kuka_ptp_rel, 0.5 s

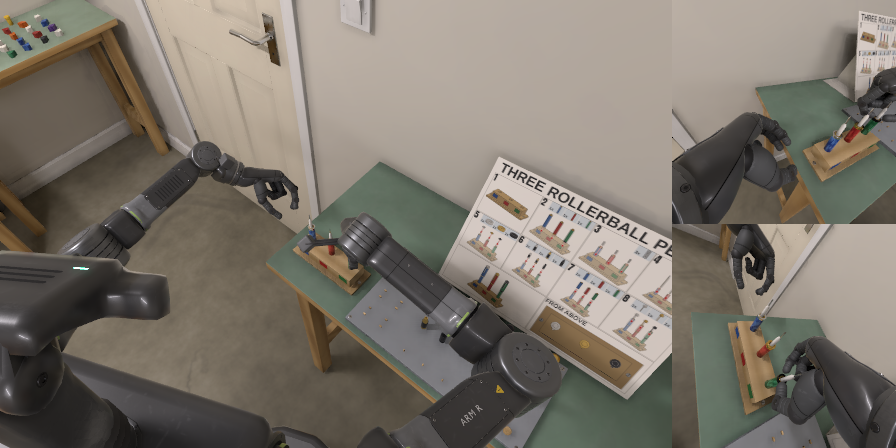R joints 71 39 -70 108 49 -73 45, 518 -105 73, -3 0 -100, 94 35 -2, 7, tips 18 30 107, 19 60 108, 6 44 67, -10 41 60, -21 41 54. L joints 67 25 -54 51 104 -64 -11, 614 89 59, -37 -56 -74, -84 55 1, 30, tips 15 -25 124, 23 -69 125, 6 -69 125, -10 -40 66, -21 -39 60. Torso joints 244. Base. Camera 17 -259 868, 57 21 -79, 29 -96 -5

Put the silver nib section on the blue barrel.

R: PTP_REL {A1 5.74, A2 0.46, A3 1.78, A4 0.60, A5 7.19, A6 -3.11, A7 -3.32}
R: GRIP(14.9)
R: SET_thumb({thumb_x 0.0, thumb_y -2.9, thumb_z -1.5})
R: SET_index({index_x -0.9, index_y 5.9, index_z -0.2})
R: SET_middle({middle_x 0.0, middle_y -0.1, middle_z 6.7})
R: SET_ring({ring_x 0.1, ring_y -1.0, ring_z 6.0})
R: SET_little({little_x -0.7, little_y -0.2, little_z 4.1})
L: PTP_REL {A1 0.06, A2 0.08, A3 0.00, A4 0.20, A5 -0.02, A6 0.00, A7 0.16}
L: GRIP(30.2)
